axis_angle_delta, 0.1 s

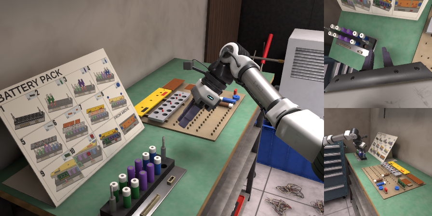R 733 172 121, 50 34 -80, 40 -91 -13, 24. Base. Camera 503 918 557, 33 -83 -45, -93 -37 0

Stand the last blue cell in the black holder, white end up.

position: -0.4 -7.2 -0.8; rotation: -0.11 0.97 -0.22 13.8; gripper: 3.1
base: 0.0 0.0 0.0
